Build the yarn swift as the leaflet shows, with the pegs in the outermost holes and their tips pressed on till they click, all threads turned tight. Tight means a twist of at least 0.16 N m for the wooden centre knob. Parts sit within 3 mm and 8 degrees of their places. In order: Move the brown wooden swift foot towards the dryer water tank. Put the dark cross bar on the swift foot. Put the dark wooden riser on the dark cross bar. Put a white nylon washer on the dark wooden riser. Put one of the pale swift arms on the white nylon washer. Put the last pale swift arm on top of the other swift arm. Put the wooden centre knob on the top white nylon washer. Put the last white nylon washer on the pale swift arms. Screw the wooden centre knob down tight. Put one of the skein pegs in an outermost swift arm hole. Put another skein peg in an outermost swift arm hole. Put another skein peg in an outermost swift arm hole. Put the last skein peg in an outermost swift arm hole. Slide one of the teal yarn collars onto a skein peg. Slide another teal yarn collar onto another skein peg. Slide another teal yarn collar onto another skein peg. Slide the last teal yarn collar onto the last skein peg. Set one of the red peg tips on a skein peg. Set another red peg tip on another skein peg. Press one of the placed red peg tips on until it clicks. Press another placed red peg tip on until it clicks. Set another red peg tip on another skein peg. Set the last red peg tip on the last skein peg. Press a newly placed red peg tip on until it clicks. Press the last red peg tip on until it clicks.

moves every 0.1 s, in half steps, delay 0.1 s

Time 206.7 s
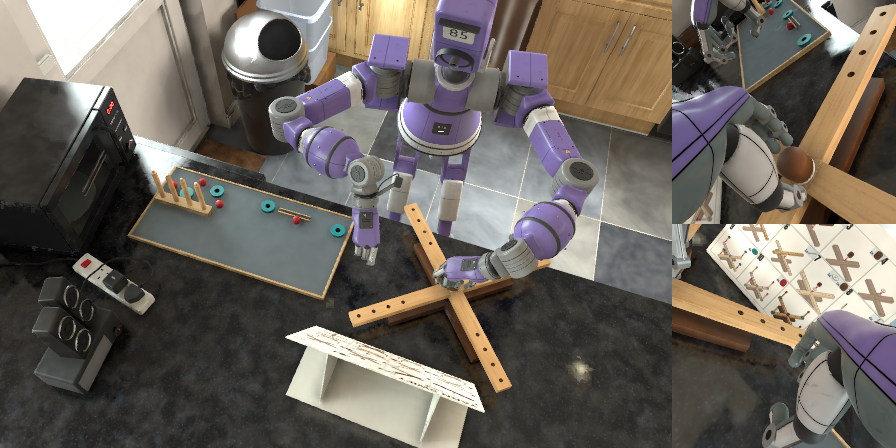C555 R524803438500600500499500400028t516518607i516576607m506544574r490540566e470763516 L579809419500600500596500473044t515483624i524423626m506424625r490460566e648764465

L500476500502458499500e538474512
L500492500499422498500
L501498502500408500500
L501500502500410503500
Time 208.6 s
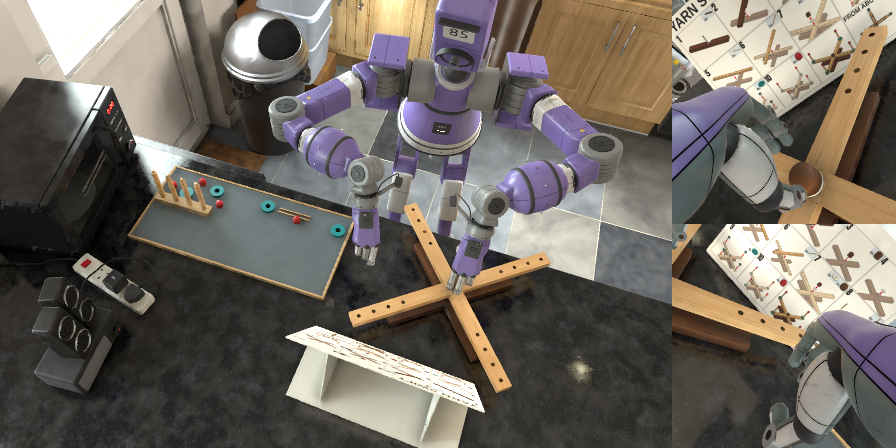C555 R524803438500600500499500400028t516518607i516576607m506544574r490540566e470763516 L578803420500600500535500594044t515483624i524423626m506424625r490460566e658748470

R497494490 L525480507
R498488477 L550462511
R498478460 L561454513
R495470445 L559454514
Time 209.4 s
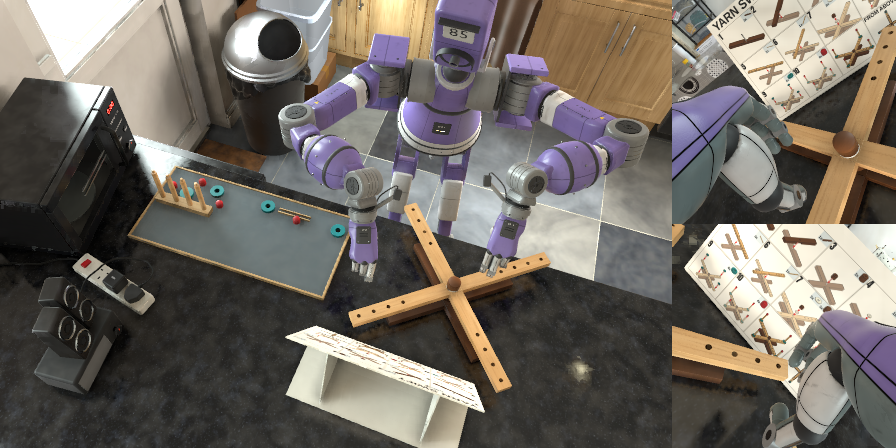C555 R521793420500600501499501400028t516518607i516576607m506544574r490540566e478760506 L597788424500600499535501594044t515483624i524423626m506424625r490460566e674744479

R493476453
R495486469e518486484
R498494487
hold
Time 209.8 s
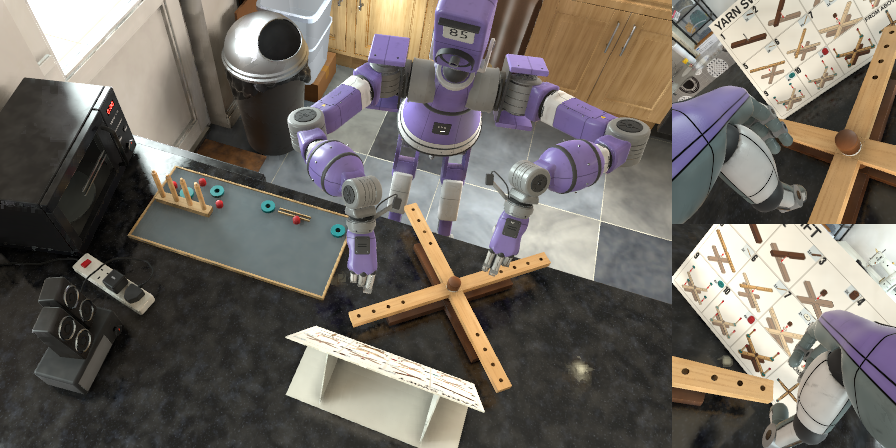C555 R520789411500600501500501400028t516518607i516576607m506544574r490540566e484757500 L597788424500600500535500594044t515483624i524423626m506424625r490460566e675744480

R500500500
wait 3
Ri500501502
Rt502495508i499507510
Rt502486515i498518516
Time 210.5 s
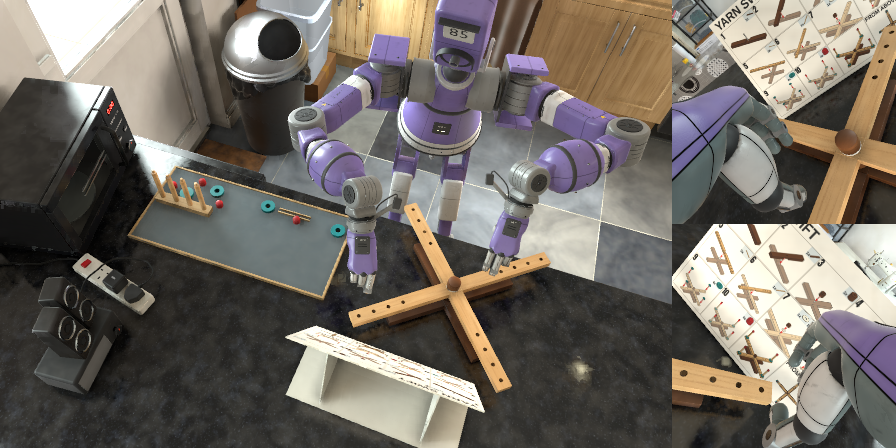C555 R520789411500600500500500400028t516517607i516577609m506544574r490540566e484757500 L597788424500600500535500594044t515483624i524423626m506424625r490460566e675744480

Rt498476516i499523514
Rt499476508
Rt498485502i501508501
Rt500493499i501504499
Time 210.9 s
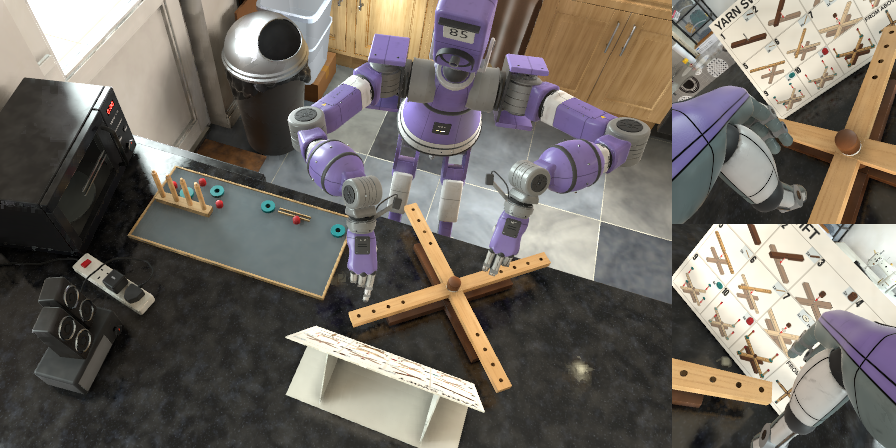C555 R520789411500600500500500400066t516492624i514602625m506544574r490540566e484757500 L597788424500600500535500594044t515483624i524423626m506424625r490460566e675744480

hold
hold
B500499497
Rt499499500 B501495490
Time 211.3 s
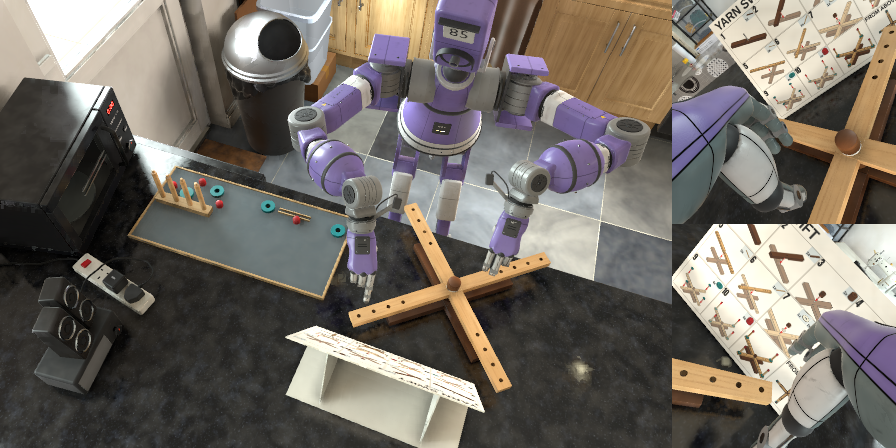C555 R520789411500600500500500400071t516488623i515605624m506544574r490540566e484757500 L597788424500600500535500594044t515483624i524423626m506424625r490460566e675744480

B501489479
B502484469
B502479459
B502474449
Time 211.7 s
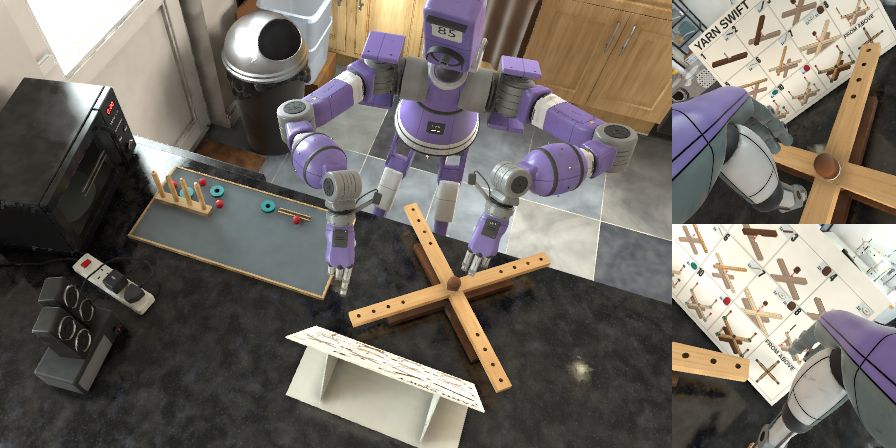C555 R504789417500600500493500400072t515487623i515605624m506544574r490540566e477757506 L582788424500600500542500591044t515483624i524423626m506424625r490460566e666744475

B503471443
B503468436
B502467433
B502465429
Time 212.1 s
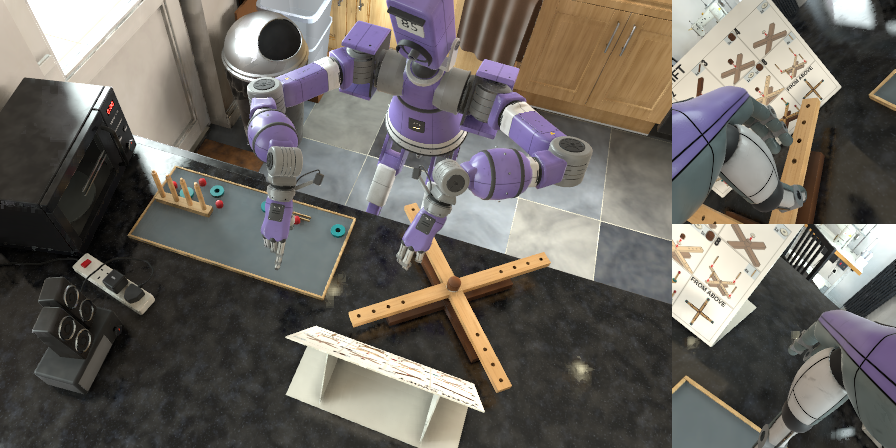C555 R465789436500600500475500403072t515487623i515605624m506544574r490540566e456757527 L543788429500600500558500582044t515483624i524423626m506424625r490460566e637744464

B503464428
B503465431
B503465431
B502468437
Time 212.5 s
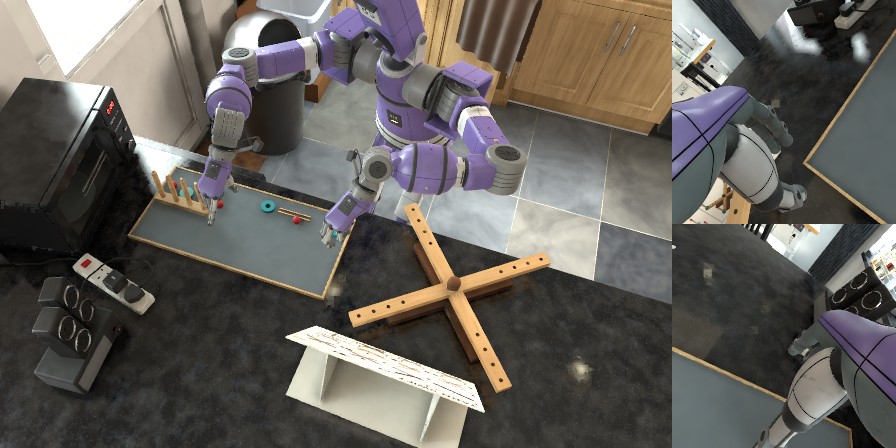C555 R429789463500600500457500410072t515487623i515605624m506544574r490540566e435757559 L504788441500600500572500569044t515483624i524423626m506424625r490460566e598744458

B502471442
B502475449
B502480459
B502484468
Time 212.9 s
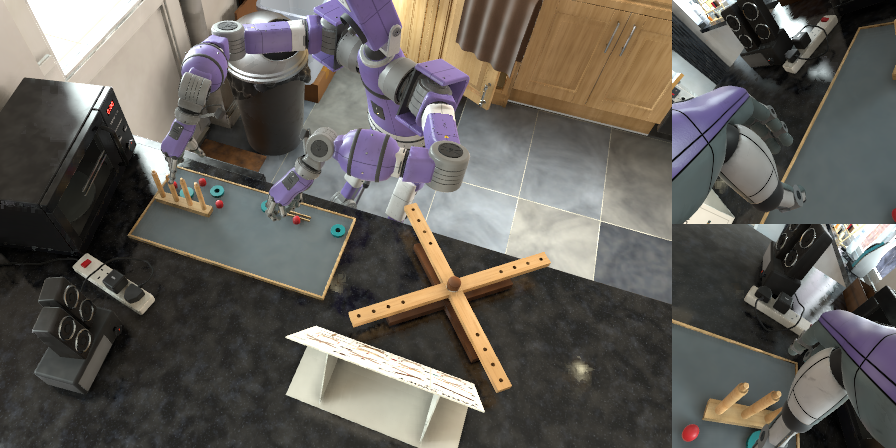C555 R398789498500600500440500420072t515487623i515605624m506544574r490540566e424757588 L468788462500600500584500554044t515483624i524423626m506424625r490460566e566744459

B501489478
B501495489
hold
hold
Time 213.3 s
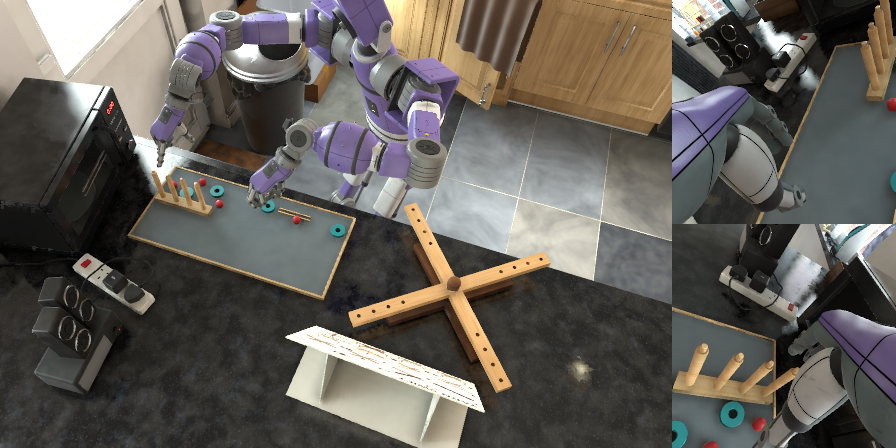C555 R391789509500600500435500424072t515487623i515605624m506544574r490540566e421757600 L458788469500600500587500549044t515483624i524423626m506424625r490460566e553744461

hold
hold
R497502500t500503501
R486516481t500508502i500494502
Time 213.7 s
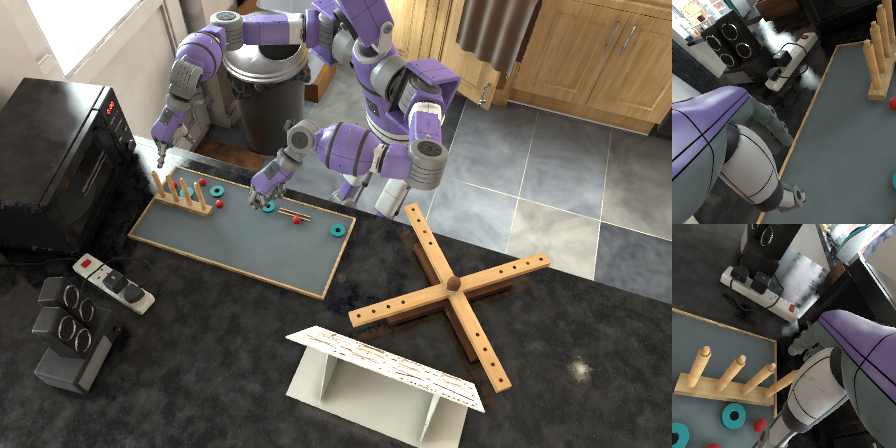C555 R391789508500600500436500424072t515487623i515605624m506544574r490540566e421757599 L459788469500600500587500549044t515483624i524423626m506424625r490460566e554744461

R472532461500498500500t500513501i500489501
R464538454t500512500i500488501
R467536457500498500500t500510500i500489500
R481522474t500511500i500489500
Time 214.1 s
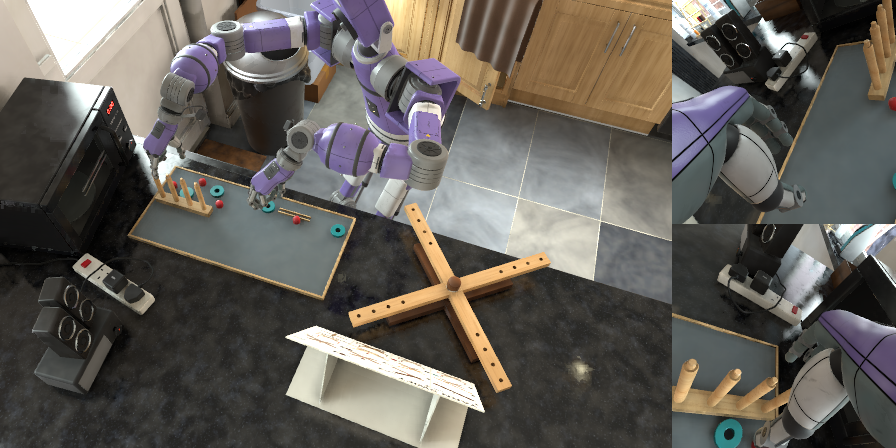C555 R385795500501600500436501423052t515501624i515593625m506544574r490540566e423759591 L459788468500600500587500549044t515483624i524423626m506424625r490460566e553744461

Rt500513500i500488500
Rt500512500i500488500
R498500501t500510500i500488500
Rt500509500i500488500
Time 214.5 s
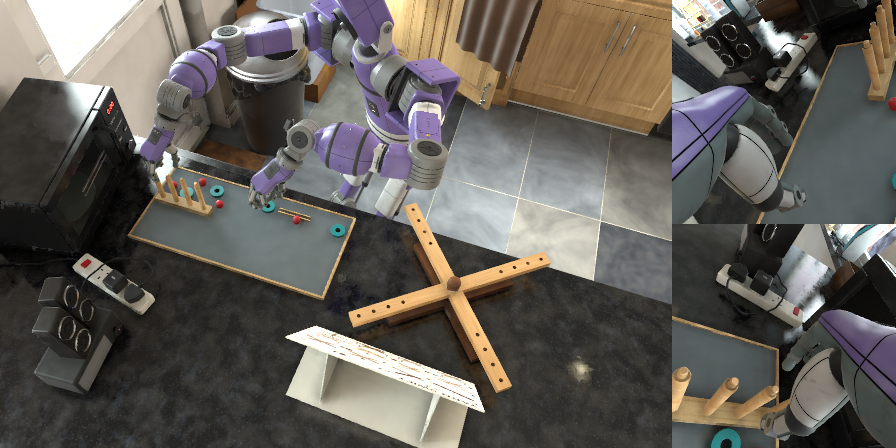C555 R384797498500600500437500423032t515515625i515579625m506544574r490540566e424760587 L459788469500600500587500549044t515483624i524423626m506424625r490460566e553744461

Rt500509500i500490500
Rt500508500i500495500
Rt500501499i500497499
Rt500505498i500492498m500500498r500500498
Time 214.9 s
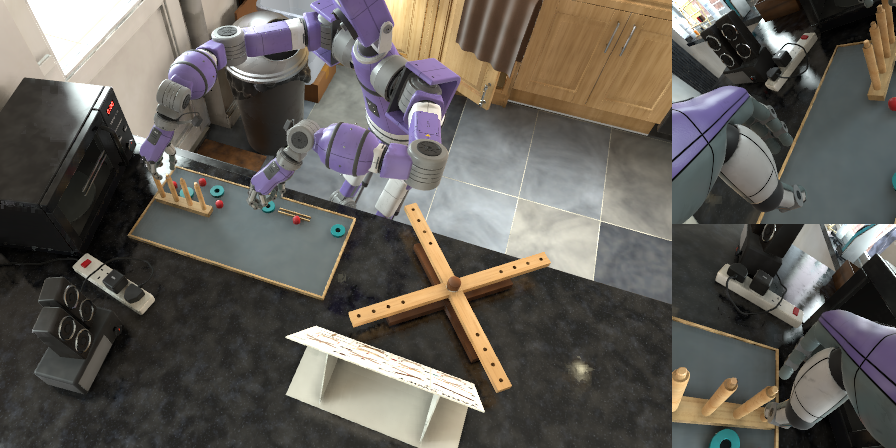C555 R384797498500600500437500423016t515525625i515568626m506544574r490540566e424760587 L459788469500600500587500549044t515483624i524423626m506424625r490460566e553744461

Rt500500499i500499500m500499500r500500501
Rt500504500i500497500m500500499r500500499
Rt501507499i501496499m500500497r500500497
Ri501494498m500500497r500500497
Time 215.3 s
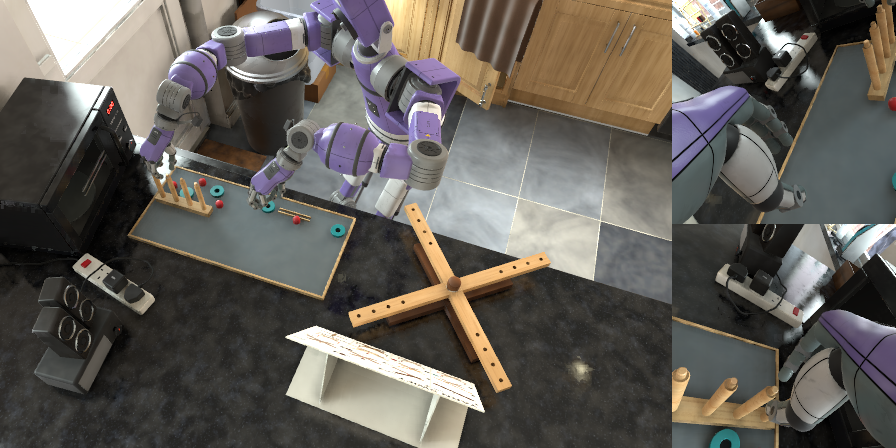C555 R384797498500600500437500423012t515527624i516565625m506543573r490540565e424760587 L459788468500600500587500549044t515483624i524423626m506424625r490460566e553744461

Rt500498501i499503501m500500502r500500502
Rm500500502r500500503
Rm500500502
Rm500500501
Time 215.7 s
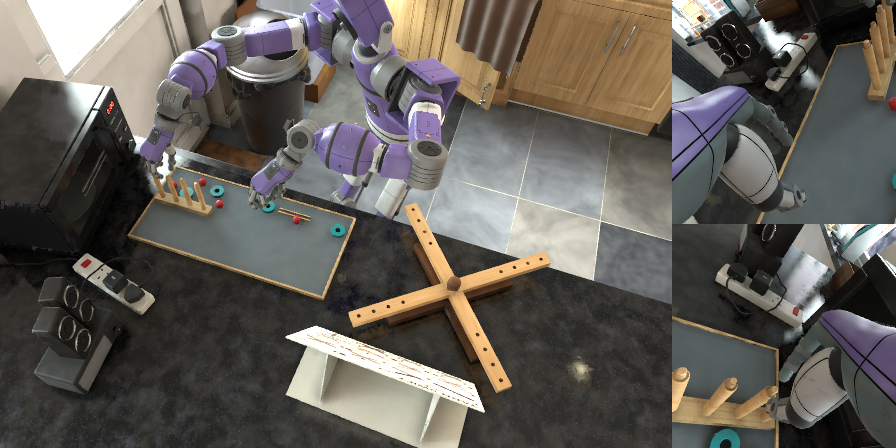C555 R384797498500600500437500423013t515527624i515566626m506543573r490540566e424760587 L459788468500600500587500549044t515483624i524423626m506424625r490460566e553744461

hold
R502500499
R500500497
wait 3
R502520499
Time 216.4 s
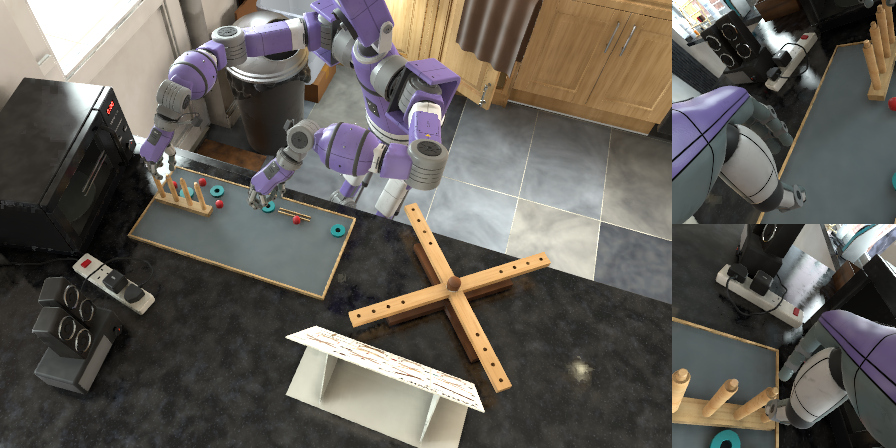C555 R384797498500600500437500423013t515527624i515567626m506543574r490540566e424760587 L459788468500600500587500549044t515483624i524423626m506424625r490460566e553744461

R502540499
R500542500
R500532500498500501500
R501518502
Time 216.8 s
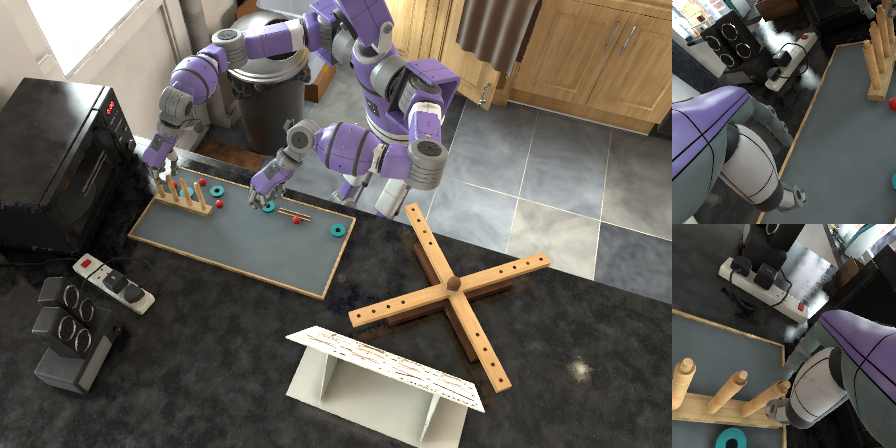C555 R384803498500600500437500423013t515527624i515567626m506543574r490540566e424764587 L459788468500600500587500549044t515483624i524423626m506424625r490460566e553744461

hold
R500500500
Rt500503500i500496500
Rt500506500i501494500
Ri501494500
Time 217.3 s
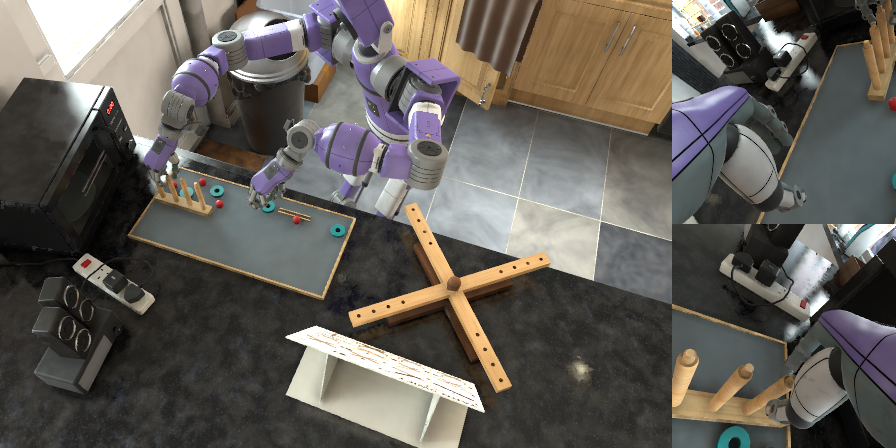C555 R384806498500600500437500423013t515527624i515566626m506543574r490540566e424765588 L459788468500600500587500549044t515483624i524423626m506424625r490460566e553744461

Rt500505500i501494500
Rt500504500i500494500
Rt500502500
Rt500504499i500495498
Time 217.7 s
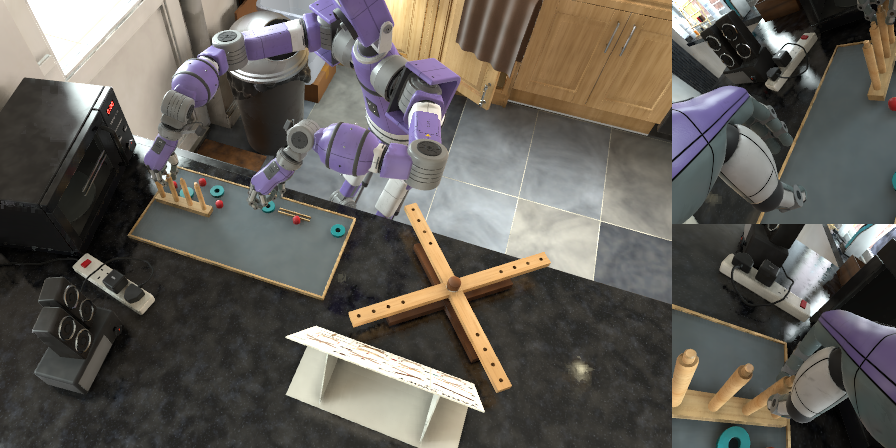C555 R384806498500600500437500423004t515532625i516560626m506543574r490540566e424765588 L459788469500600500587500549044t515483624i524423626m506424625r490460566e553744461

Rt501509497i502492496m500500497r500500497
Rt501511496i502491496
Rt501512497i502490497m500500497r500500497
Ri501489497m500500497r500500497
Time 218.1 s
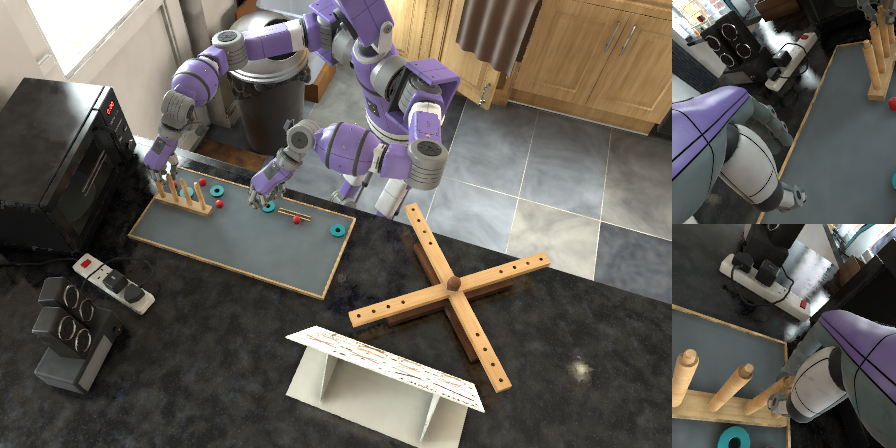C555 R384806498500600500437500423003t515533624i516559625m507543572r490540564e424765588 L459788469500600500587500549044t515483624i524423626m506424625r490460566e553744461

Rt500510497m500500497
Rm500500497r500500497
hold
Rt501511497m500500497r500501497 Lt499503501i499496501m500504499
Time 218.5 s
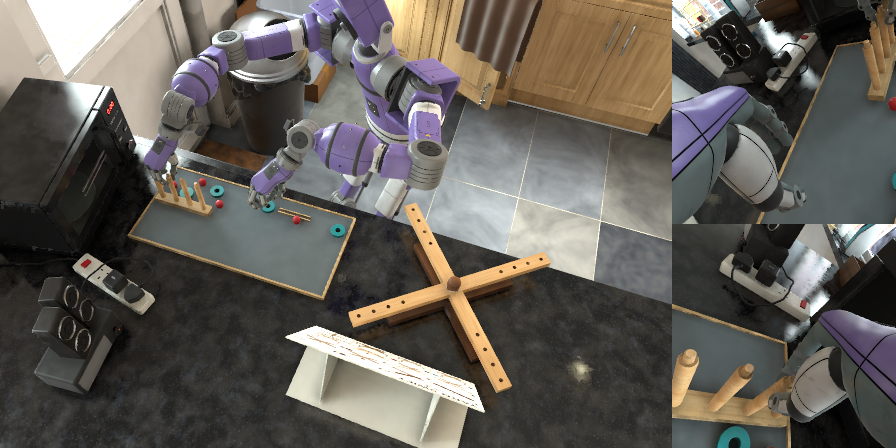C555 R384806498500600500437500423002t515533624i516558626m507544568r490540561e424765588 L459788469500600500587500549044t515483624i524423626m506424625r490460566e553744461

Lt499512502i497486502m499519488
Lt500521501i495477500m499528471
Rm500500497r500501498 Lt500524498i494478497m500527458
Lt500518497i494485496m501513464
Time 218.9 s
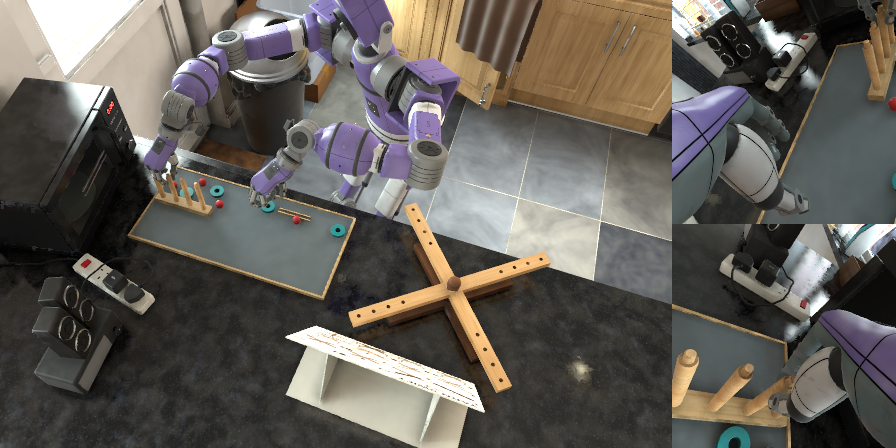C555 R384806498500600500437500423003t515533624i516558626m507544566r490541558e424765588 L459788469500600500587500549054t515495626i521409628m505443612r490460566e553744461

Lm501505482
Rm500501499r500501499 Lm501502493
Lm500500496
Lt501500500
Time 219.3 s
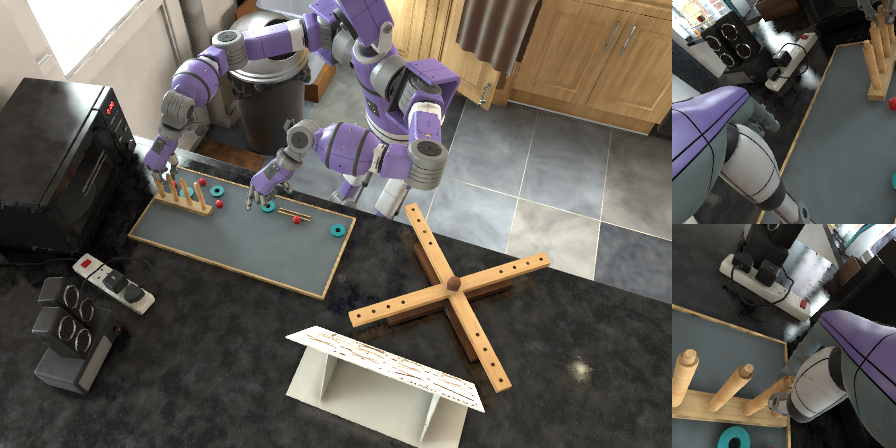C555 R384806498500600500437500423003t515533624i516558626m507544563r490542556e424765588 L459788469500600500587500549071t515512623i515395624m506457578r490460566e553744461

hold
hold
R500490500 L486502505t500491502i500511502
R500478500 L469506512t500485502i500516502
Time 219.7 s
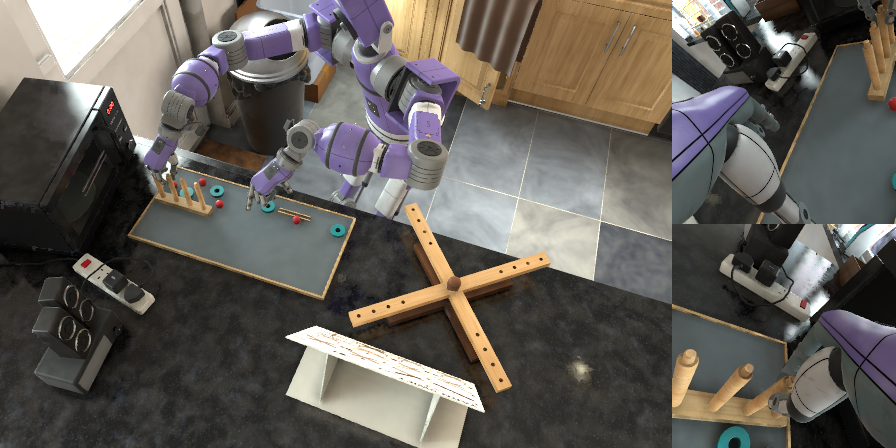C555 R384806498500600500437500423003t515533624i516558626m507545563r490543556e424765588 L458788469500600500587500549071t515512623i515395624m506456574r490460566e553744461

R501458504e500474503 L448508523t500485501i500516501
R505442514e497464512 L431510530500498500500t500489500i500512500
R513432535 L420514533t500491499i500511500
R522434558 L415516536t500489500i500512500
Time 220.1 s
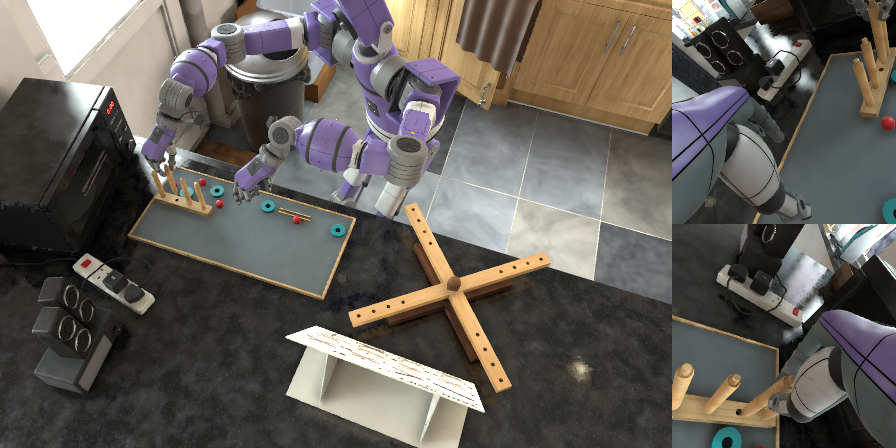C555 R385795500500600500437499423003t515533624i516558626m507545563r490543555e423760589 L446790474501600500587499549045t515495625i515414625m506456574r490460566e542743463

R527440574500502500500 L414512538t500488500i500512500e416502534
R532452588 L412514539498498501500t500489500i500512500e414500542
R535474593502502499500 L413514536t500491500i500505500e418504547
R536496595 L413518536t500491500i500505500
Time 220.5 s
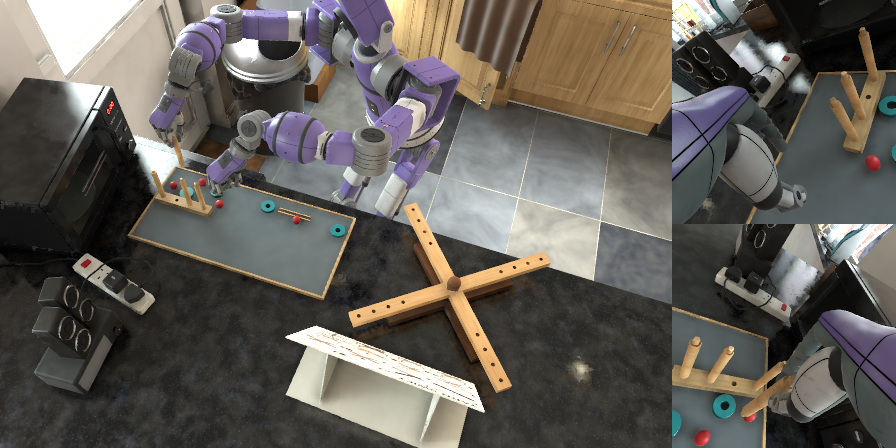C555 R391783517499600499436499423003t515533624i516558626m507545563r490543555e421755605 L426793482501600500586499550024t515482625i515429626m506456574r490460566e522744470

R534514591500502497500 L417514535t500499499i500505499
R532524585 L425512532500498503500t501487497i502519496m500500498r500500498
R525522566 L442508525t500497500i500502500m500500501r501500500
R516516543 L462506515t500490498i501507498m500500499r500500499
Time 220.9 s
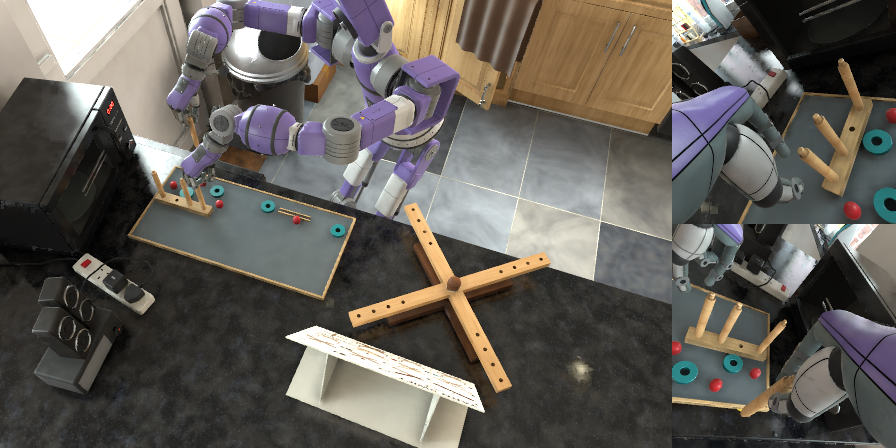C555 R398787537499600499435499424003t515533624i516558626m507545563r490543555e422758626 L409797489501600500586499551009t516473623i516440624m506456573r490460565e505747482

R508510519 L484502505t501480494i502515494m500500497r500499498
R504504505 Lt499502501i499495501m500500501r500500501
Lm500500502
L499500498m500500502
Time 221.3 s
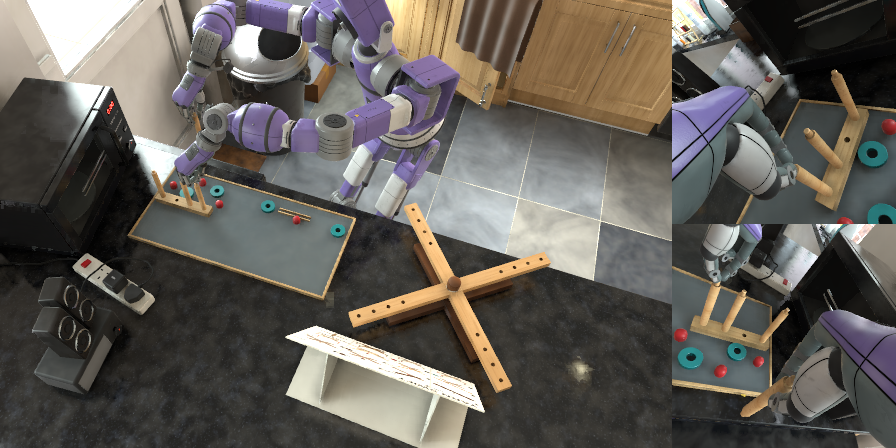C555 R400788540500600499435499424003t515533624i516558626m507545563r490543555e423759632 L405797491500600500586500551000t515464622i516443623m506456573r490460565e501749487

hold
hold
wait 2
L502500499
L502500496
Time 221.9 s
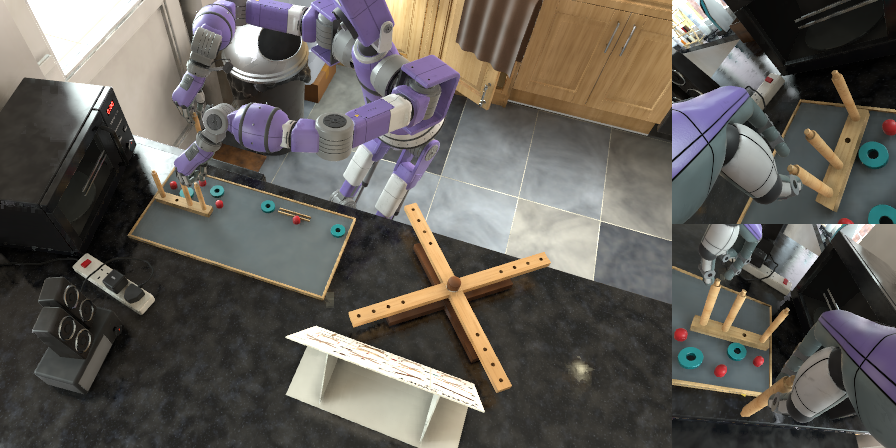C555 R400788540500600500435500424003t515533624i516558626m507545563r490543555e423759632 L405797491500600500586500551013t515473624i515434625m506456574r490460566e501749487

hold
hold
hold
L501520502
L501538502e496512498
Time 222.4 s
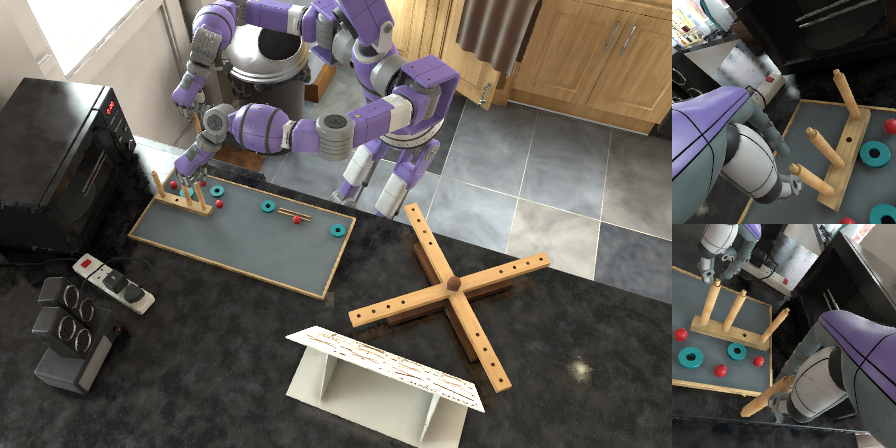C555 R400788540500600500435500424003t515533624i516558626m507545563r490543555e423759632 L405797490500600500586500551013t515473624i515434625m506456574r490460566e501749486

R500500500 L500542500
L500532500
L500518500
hold
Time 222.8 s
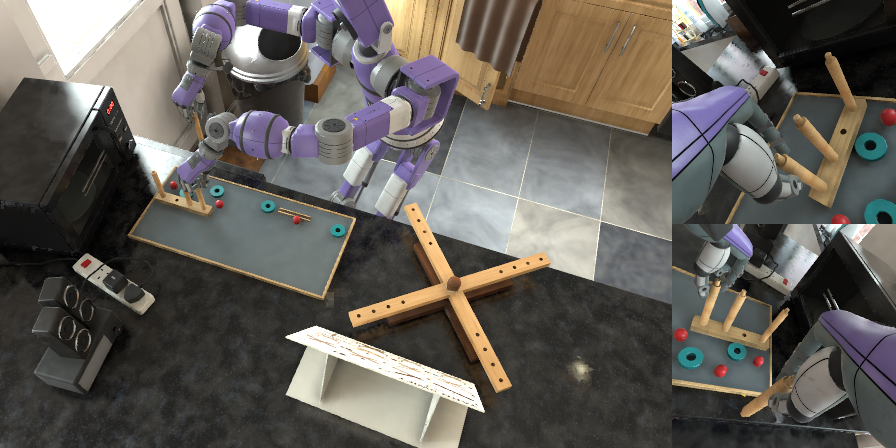C555 R400788540500600500435500424003t515533624i516558626m507545563r490543555e423759632 L406804490500600500586500551013t515473624i515434625m506456574r490460566e501752486

hold
Lt500496500i500502500
Lt500494500i500504500
Li500504500
Lt500495500i500505500
